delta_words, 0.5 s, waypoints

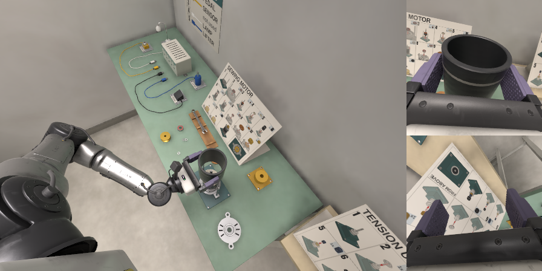R 479 622 -311, 12 98 13, -99 13 -2, 94. L 13 616 217, 87 -1 50, 50 0 -87, 94. Base. Head 45 61. Camera 1731, 0 88 48, 100 0 0

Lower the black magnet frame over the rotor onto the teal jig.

R away 1 L right 1 down 115 away 2 tipaway 0 close 10 B500500500
